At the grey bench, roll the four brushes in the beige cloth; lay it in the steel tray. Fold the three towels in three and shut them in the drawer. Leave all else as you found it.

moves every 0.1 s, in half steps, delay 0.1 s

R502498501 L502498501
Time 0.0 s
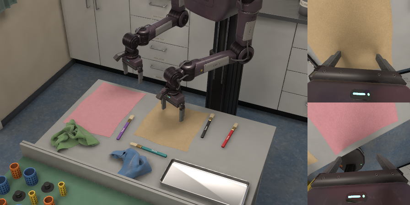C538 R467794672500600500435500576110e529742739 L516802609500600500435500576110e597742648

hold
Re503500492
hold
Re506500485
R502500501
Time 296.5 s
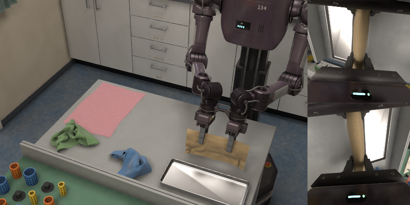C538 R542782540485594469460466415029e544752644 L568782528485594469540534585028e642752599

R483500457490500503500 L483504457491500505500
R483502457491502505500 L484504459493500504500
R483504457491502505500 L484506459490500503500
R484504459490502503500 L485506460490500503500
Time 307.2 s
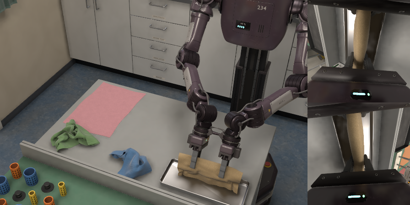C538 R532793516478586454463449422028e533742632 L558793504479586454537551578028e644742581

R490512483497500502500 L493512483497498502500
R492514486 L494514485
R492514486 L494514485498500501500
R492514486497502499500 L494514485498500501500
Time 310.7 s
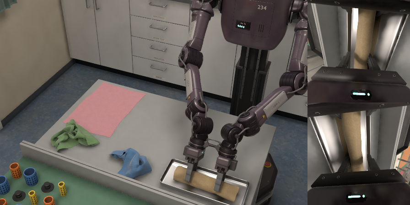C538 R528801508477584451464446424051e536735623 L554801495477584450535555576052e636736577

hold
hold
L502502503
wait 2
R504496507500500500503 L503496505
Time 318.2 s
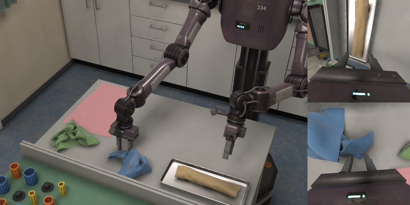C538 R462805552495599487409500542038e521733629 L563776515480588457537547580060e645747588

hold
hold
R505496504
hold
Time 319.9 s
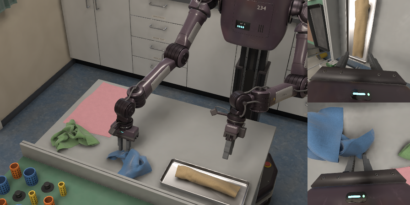C538 R462805552494599488409500542024e521733629 L563776515480588457537547580060e645747588

R504496503500500500490
hold
R505496504498500501497
hold
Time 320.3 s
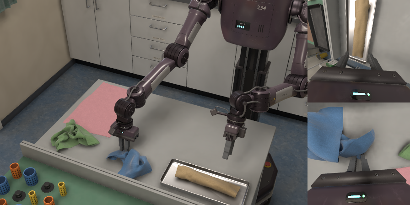C538 R462806552494599488409500542014e520732629 L563776515480588457537547580060e645747588

hold
hold
R504498503500500500494
R504498503500500500494
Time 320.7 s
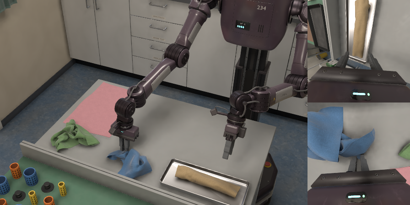C538 R462806552494599487409500542011e521733629 L563776515480588457537547580060e645747588

R502498503
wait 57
R504496503
R504494503
R505490504
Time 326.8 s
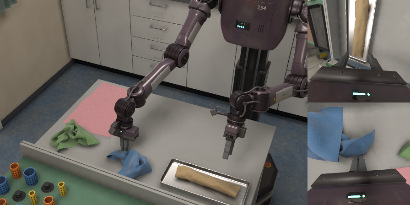C538 R462805552494599487409500542003e521733629 L563776515480588457537547580060e645747588

hold
hold
hold
R505482504497500502500
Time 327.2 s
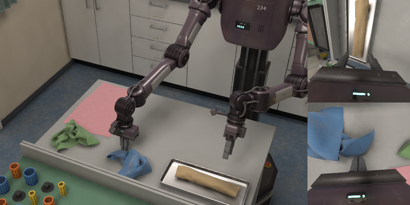C538 R462805552494599487409500542003e521734630 L563776515480588457537547580060e645747588

R508468507491500505500
R513462511490500506500
R514458513490500506500
R515454510485500506500
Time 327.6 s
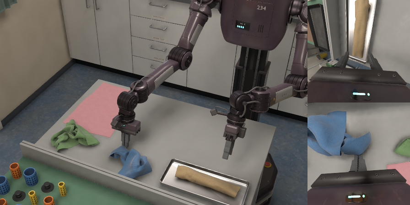C538 R463798554491598482409499542003e525740634 L563776515480588457537547580060e645747588

R517452511482500508500
R522448511482500508500
R526444510480500509500
R531438510480500509500
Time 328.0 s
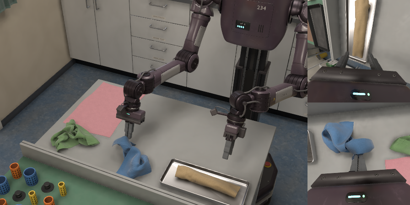C538 R467787555485594468409500542003e533747641 L563776515480588457537547580060e645747588

R535436510480500509500
R539432508481500511500
R539434508483500510500
R525458504
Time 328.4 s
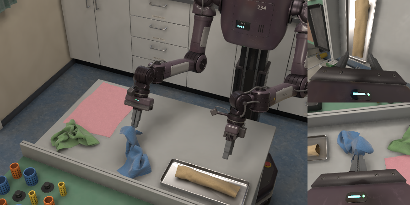C538 R475773558478586455409499543003e543753646 L563776515480588457537547580060e645747588

R510486501
R500500500500500500500
hold
hold
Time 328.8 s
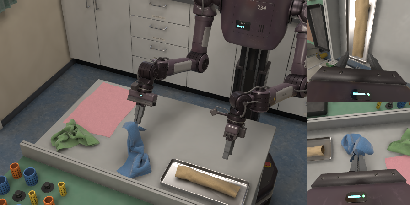C538 R477770558477585453409499542003e546754648 L563776514480588457537547580060e645747588

hold
R504492503 L504492503
R504480503e501480493 L501480502e495480496
R501464502e502462495 L501466502e495462496
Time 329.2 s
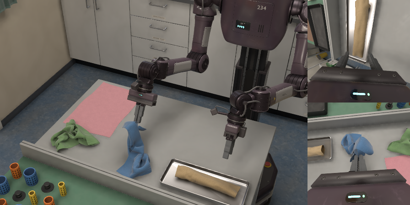C538 R477769558477585453409499542003e546754648 L563775515480588457537547580060e645747588

R501452502e495454496 L501452502500500500500e495452496
R504444503e493454495 L504446503e492454498
R503448501e494456494 L502450503e494456497
R501458502e495458496 L501458502e495456496
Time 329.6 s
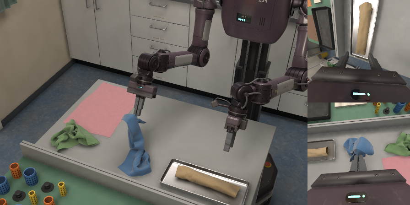C538 R477759558477585452409499542003e546745647 L563765515480588457537547580060e644739588

R501462502e496458497 L503462501e497456495
R503458501e496458497 L503458501e498456497
R503456501e496456497 L503456501e498456497
R501456502e496456497 L502458503e498456497
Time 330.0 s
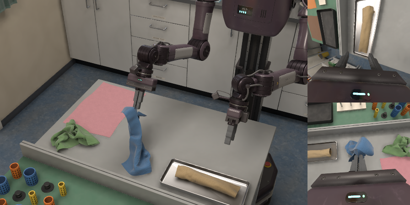C538 R477750558477585453409499542003e546736647 L563756514480588457537547580060e644730588

R502458503e496456497 L502458503e497456495
R503464501e499458498 L503464501e499456494
R503476501e500464500 L503476501e502462495
Re497482499
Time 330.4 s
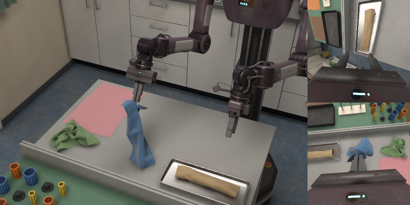C538 R476742558477585452409499542003e546727647 L563748514480588457537547580060e644721588

hold
hold
hold
hold
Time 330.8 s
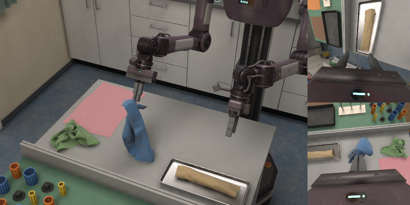C538 R477742558477585453409499542003e547725648 L563748514480588457537547580060e645719588

hold
hold
B498500500
B489500500
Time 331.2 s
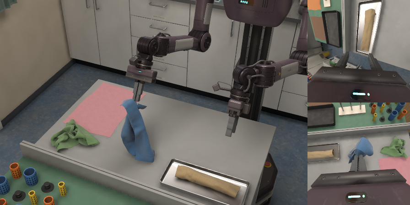C538 R477741558477585453409499542003e547725648 L563747515480588457537547580060e645719588

B475500500
B466500500
B468500500
B481500500
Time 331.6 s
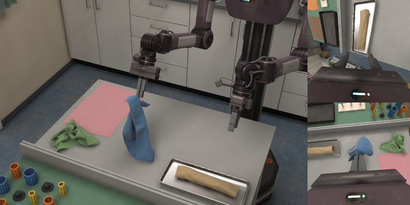C538 R481742567477585453409499542003e551725656 L568747524480588457537547580060e649719597

hold
hold
hold
hold
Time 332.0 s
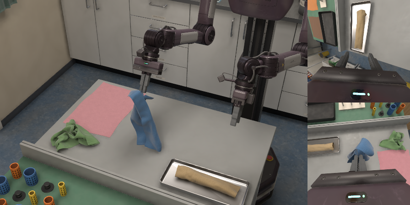C538 R482742570477585453409499542003e552725660 L569748527480588457537547580060e650718601

hold
hold
hold
hold
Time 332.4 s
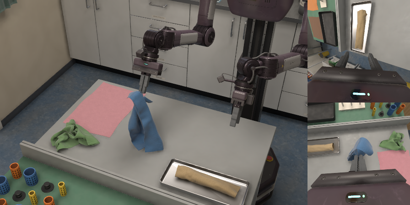C538 R483741571477585452409499542003e553725660 L569747528480588457537548580060e650719601

hold
R500502496 L500502496
hold
hold
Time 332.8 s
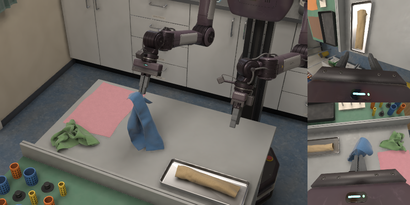C538 R482742569477585453409499542003e552725660 L569748526480588457537547580060e650718601

hold
hold
hold
hold
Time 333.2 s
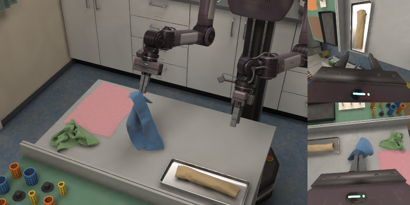C538 R483741570477585452409499542003e553725660 L569747527480588457537547580060e650719601

hold
hold
hold
hold
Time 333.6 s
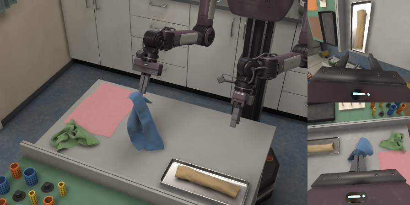C538 R482741570477585453409499542003e552725660 L569747527480588457537547580060e650719601

L502498503
hold
R501498502
hold
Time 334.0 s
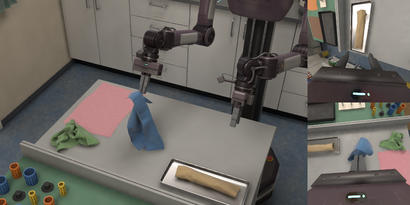C538 R482741570477585453409499542003e552725660 L569747527480588457537547580060e650719601

hold
hold
hold
hold
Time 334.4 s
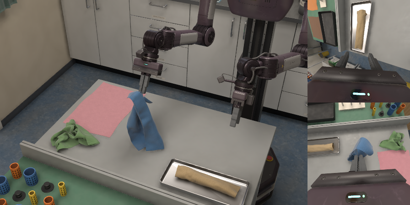C538 R482741570477585453409499542003e552725660 L569747527480588457537547580060e650719601

hold
hold
hold
hold
hold
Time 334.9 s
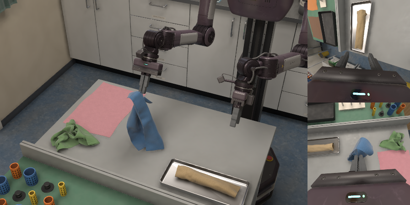C538 R482741570477585453409499542003e552725660 L569747527480588457537547580060e650719601

hold
R515486498498496501500 L504486511508498510497
R527472494498494501500 L505474522516494521495
R531466494498494501500 L504470528520492523500
R529470495498494501500 L505472525519494522500
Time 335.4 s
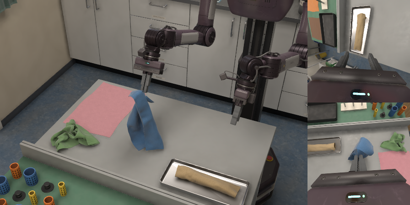C538 R485739569478585451408499540003e553725660 L569745529474589462532545583060e647721606

R517482497500494500500 L503484517511496512500e469498518
R506494499 Le494490485
L502498499500500500500e503488469
Le505486468
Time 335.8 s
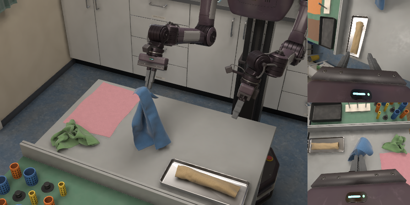C538 R488735569480585451407499537003e554725659 L569741533466589469525540588055e641721611

Le507486467
Le511484462
Le515482457
Le519478455
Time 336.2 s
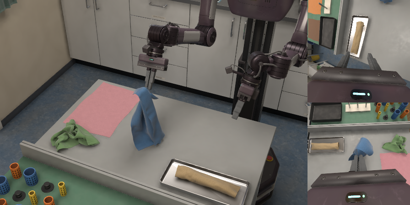C538 R489735568480585451407499537003e554725659 L570741532466589469525541588055e642719605

Le524476452
Le529474449
Le534470449
Le535468451
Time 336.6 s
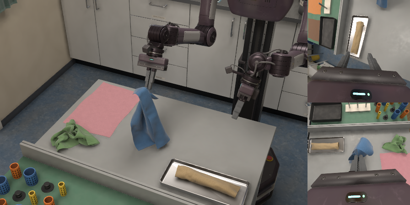C538 R488735568480585451407499537003e554725659 L569741532466589469525541588055e648715596

Le535464451
Le534460454
Le532458455
Le529454457
